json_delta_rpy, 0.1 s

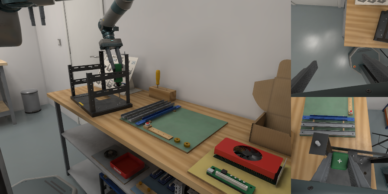R 519 -307 1048, -13 -42 -90, -95 32 -1, 42. L 473 400 1306, 0 0 -100, 0 -100 0, 128. Base. Camera -289 -1052 1219, 79 53 -31, 56 -83 0

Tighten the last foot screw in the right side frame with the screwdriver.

{"right": {"position": {"x": 0.0, "y": -0.1, "z": -4.2}, "grip": 0.25}}
